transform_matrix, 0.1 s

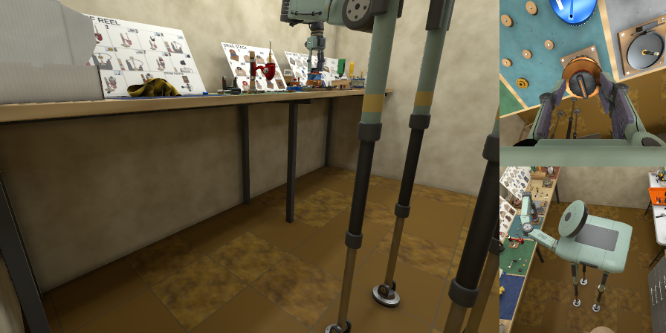R 729 -370 898, 0 0 -100, -17 -99 0, 57. Base. Camera -223 732 802, 78 -55 -30, -58 -81 -2
matrix: 0.986 -0.165 0.002 0.729 -0.165 -0.986 0.003 -0.370 0.001 -0.004 -1.000 0.898; gripper: 0.057
base: 0.000 0.000 0.000

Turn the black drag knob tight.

matrix: 0.943 0.334 0.000 0.729 0.334 -0.943 0.004 -0.370 0.001 -0.004 -1.000 0.899
